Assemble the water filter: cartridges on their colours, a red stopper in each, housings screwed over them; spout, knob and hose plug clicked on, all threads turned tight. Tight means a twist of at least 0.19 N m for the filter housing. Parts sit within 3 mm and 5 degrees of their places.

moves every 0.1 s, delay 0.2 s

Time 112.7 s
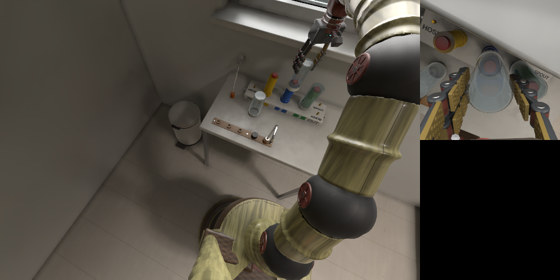C564 R600633400500600499599500515056e569548301

R500517498500456500500
R500517499500456500500
R500518499500456500500
R500518499500457500500
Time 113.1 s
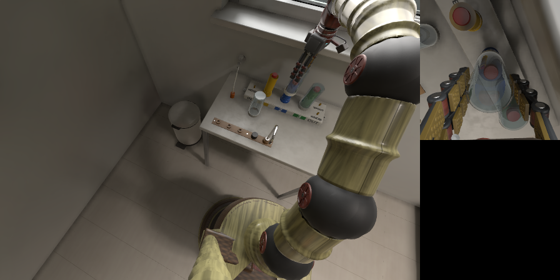C564 R600641400501600500571500570056e569549301

R500516498500462501500
R501513498500470501500
R501512498500481500500
R500512499501491500500
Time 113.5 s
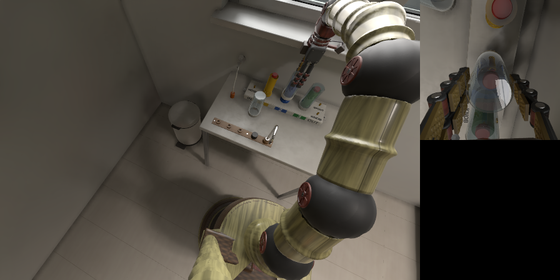C564 R600649400500600499517501599056e570551303

R500511499
R501508499
R500504498500500500500
R500504498500502500500
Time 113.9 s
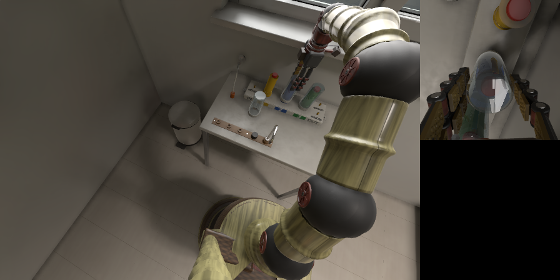C564 R600654400500600500509500600057e570552304

R500504498500515500500
R500504498500530500500
R500504498500544500500
R500504498500554500500
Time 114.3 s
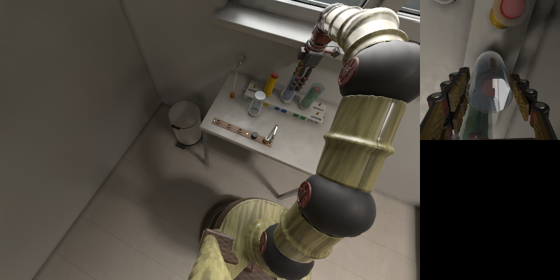C564 R600654401501600500522500598056e570553305

R500504497501558500500
R500504497501559500500
R500504497501559500500
R500504497500559500500
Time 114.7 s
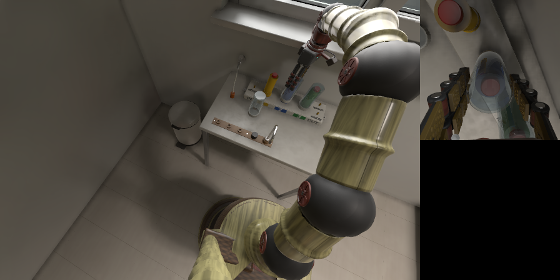C564 R600654401501600500582499557056e570553305

R500504497500559500500
R500504497500559500500
R499504497500559500500
R499503497500559500500
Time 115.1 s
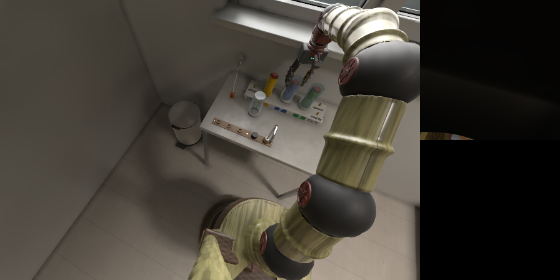C564 R601654401501600500598499478056e570553305

R499503497500559501500
R499503497501559501500
R499503497501559500500
R499503497501559500500
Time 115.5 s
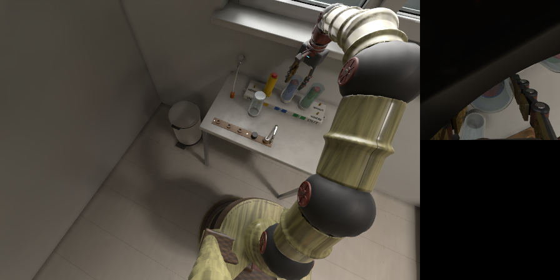C564 R601654401501600500550499413056e570553305

R499503497501559501500
R499503498501557501500
R500503498501551500500
R500502498501541500500
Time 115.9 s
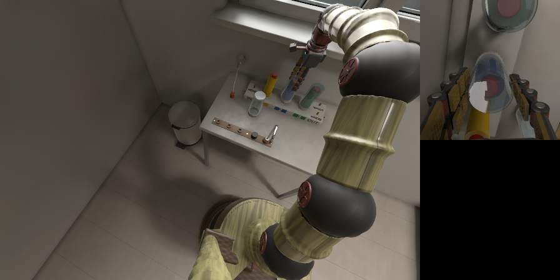C564 R601654400500600500470500405056e570553304

R500502498501525500500
hold
hold
hold
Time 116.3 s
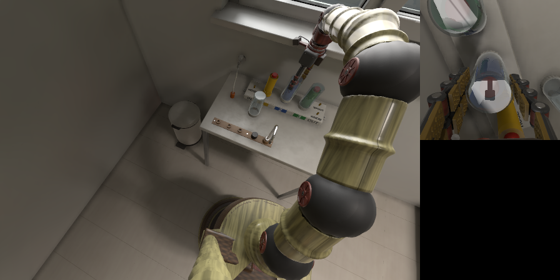C564 R601654400500600500430500429056e570553305

R500502498500500500511
hold
hold
hold
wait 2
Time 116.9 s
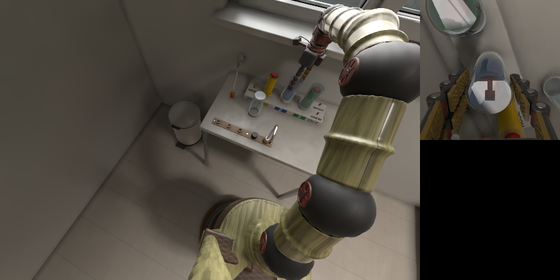C564 R601655400500600500430500429060e570553304

R500498498500492500500
R500498499500478500500
R500498499500463500500
R501498499500451500500
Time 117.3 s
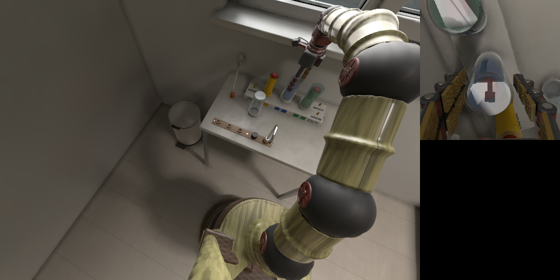C564 R600655400500600500440500420067e570553304

R501498499500445500500
R501498499500442500500
R501498499500442500500
R501498499500442500500
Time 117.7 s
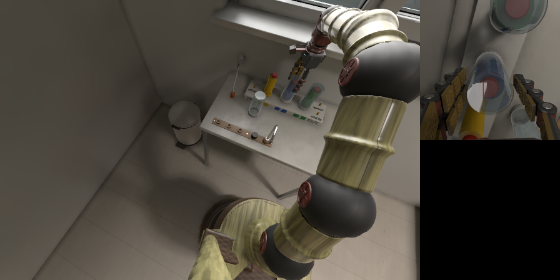C564 R601655400500600500500500400067e570553304

R501498499500443500500
R500498499499443500500
R500498499499442500500
R500498499500442500500
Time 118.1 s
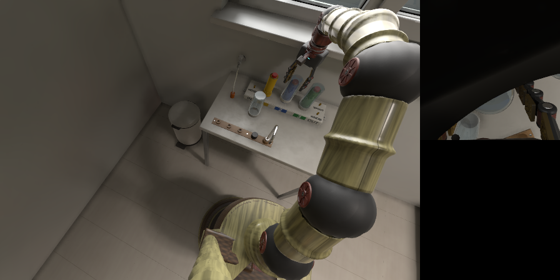C564 R601655400500600500573500432067e570553304

R501498499500443501500
R501497498500443500500
R501498499500442500500
R500498499500442500500
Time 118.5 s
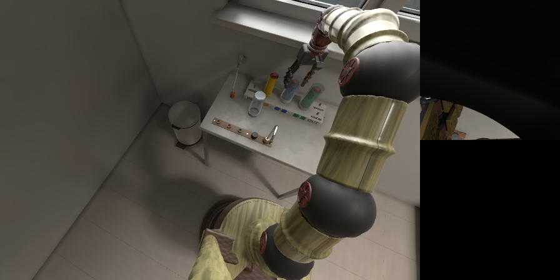C564 R601655400500600500598500517067e570553304

R501498499500443500500
R501498499500443500500
R501498499500447500500
R500498499500454500500
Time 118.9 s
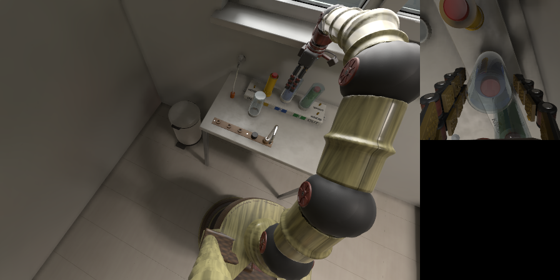C564 R601655400500600500563500578067e570553304

R500498499500467500500
R500498499500484500500
hold
hold
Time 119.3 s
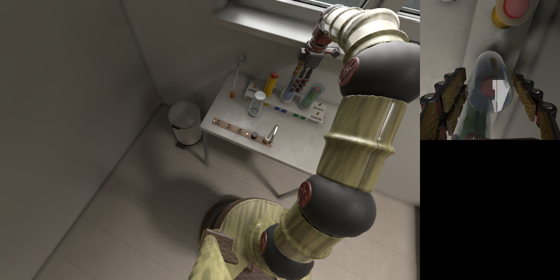C564 R601655400500600500509500600067e570553304

R501498499500500500483
hold
hold
hold
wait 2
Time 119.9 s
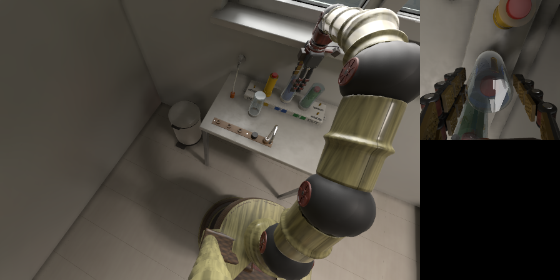C564 R601655400500600500509500600066e570553304

hold
hold
hold
R500499499500501500493
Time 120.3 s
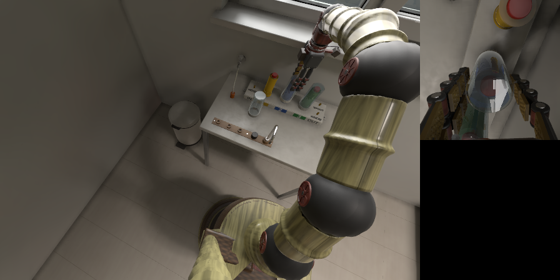C564 R601655400500600500509500600056e570553305

R500499499500503500504
R500499499501515500500
R500499499501530500500
R500499499501544500500
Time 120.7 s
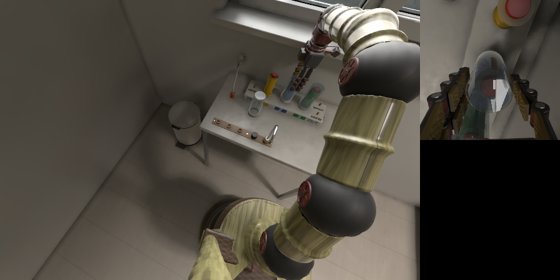C564 R601655400500600500512500599056e570553305

R500499499501553500500
R500499499501557500500
R500499499501558500500
R500499499501558500500
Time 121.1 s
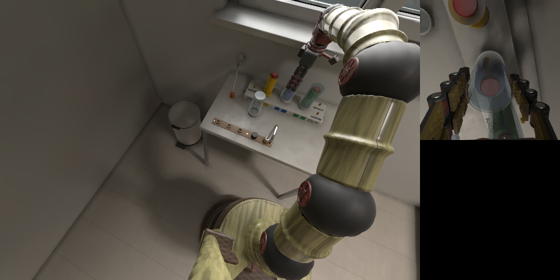C564 R601655400500600499577500564056e570553305

R500499500501558500500
R500499500501558499500
R501499500501558499500
R501499500501557499500
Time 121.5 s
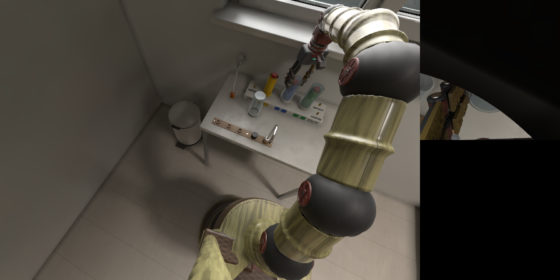C564 R601655400499600500600501497056e570553305

R501499500500557499500
R501499500500558499500
R501499500500558499500
R501499500500558499500
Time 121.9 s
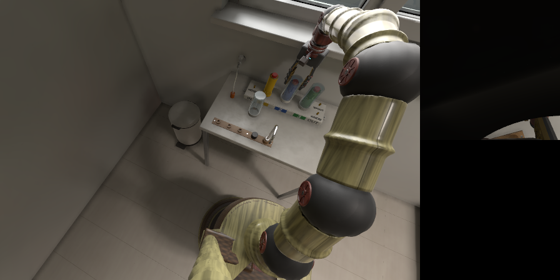C564 R601655401499600500566500425056e571553305

R501499500500558499500
R501499500500558499500
R501499500500556499500
R501499499500550500500
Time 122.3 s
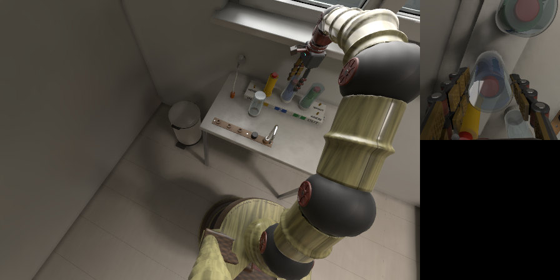C564 R601655401500600500490500401056e571553305

R501499499500540500500
R502499499500524500500
hold
hold
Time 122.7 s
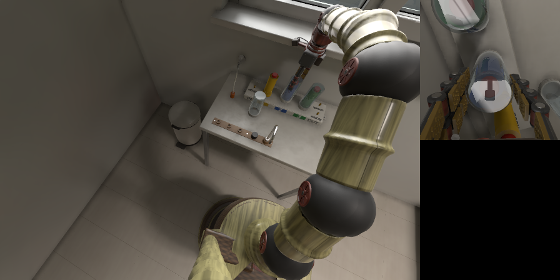C564 R601655401500600500430500429056e570553305

hold
R501499499500500500511
hold
hold
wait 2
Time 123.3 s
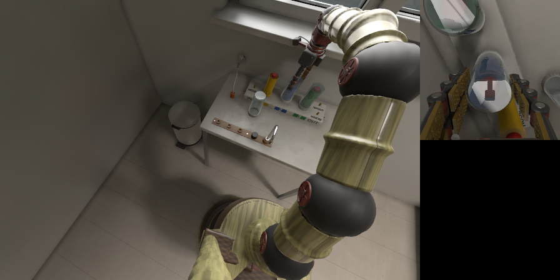C564 R601655401500600500429500430057e570553305

hold
R501497498501491500500
R501498498500477500500
R501498499500462500500
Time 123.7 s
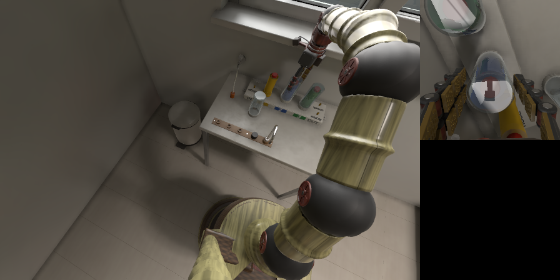C564 R601655400500600500429500429068e570553305

R500499499500451500500
R500498499500445500500
R500498498500443500500
R501498499500442500500
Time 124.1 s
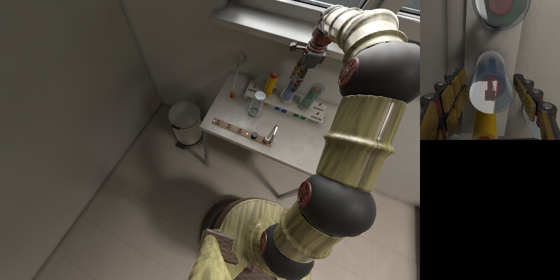C564 R601655400500600500479500402068e570553304

R501498498500442500500
R501498499500442500500
R500498499500442500500
R500499499500443500500
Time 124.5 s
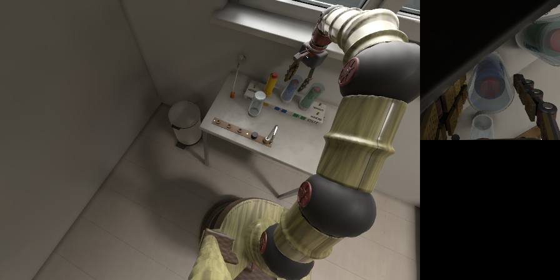C564 R601655400500600500558500418067e570553304

R500499498500443500500
R501498498500442500500
R501498499500442500500
R501498499500443500500
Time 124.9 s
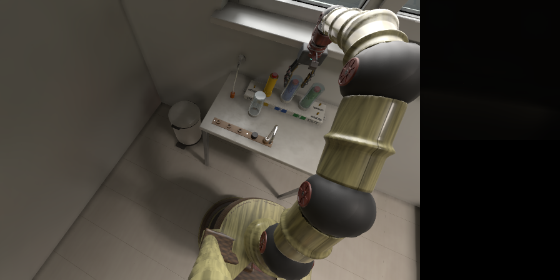C564 R600655400500600500599500487067e570553304

R501499499500443500500
R501498499500442500500
R500498499500442500500
R500498499500447500500
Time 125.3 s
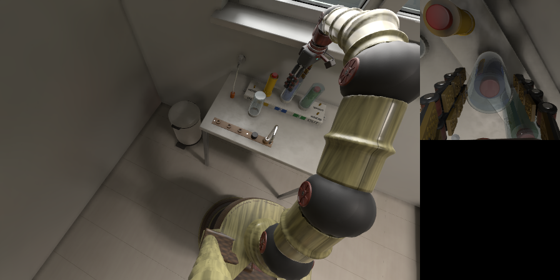C564 R601655400500600500570500571067e570553304

R500499498500454500500
R501498498500468500500
R501498499500484500500
R500498499
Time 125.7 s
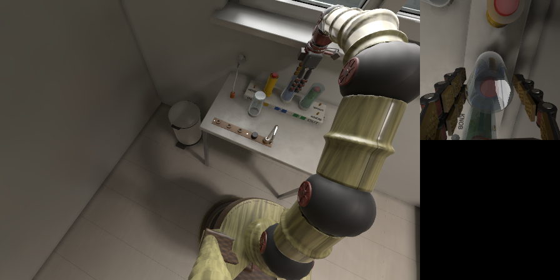C564 R601655400500600500513500599067e570553304

hold
hold
R501498499500500500482
hold
hold
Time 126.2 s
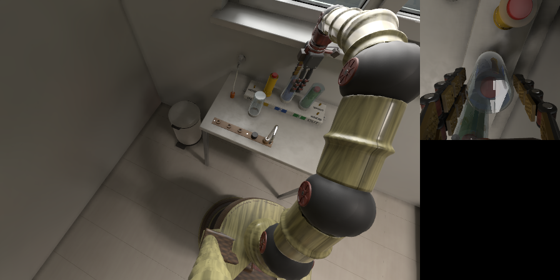C564 R601655400500600500509500600068e570553305

hold
hold
hold
hold
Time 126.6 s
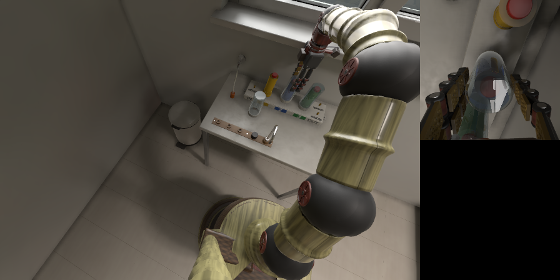C564 R601655400500600500509500600057e570553305

hold
R500498499501509500500
R500498499501523500504
R500499499501538500500
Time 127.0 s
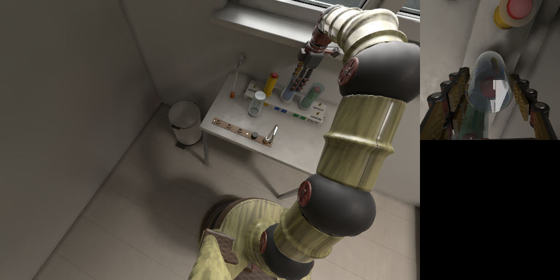C564 R601655400500600500513500599056e570553305

R500499499501549500500
R500499499501555500500
R500499499501557500500
R500499499501558499500
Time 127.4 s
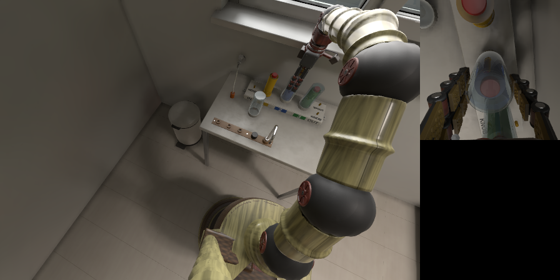C564 R601655400500600500562501578056e570553305

R500499499501558499500
R500499499501558499500
R500499499501558499500
R501499499500558499500
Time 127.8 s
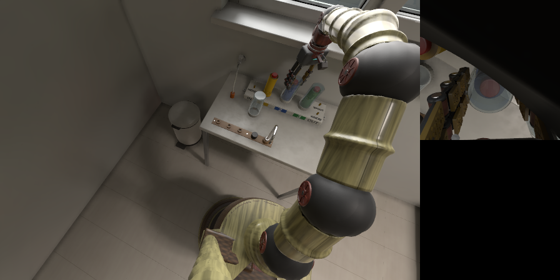C564 R600655400499600500600501508056e570553305

R501499499500557499500
R501499500500557499500
R501499500500558499500
R501499500500558499500
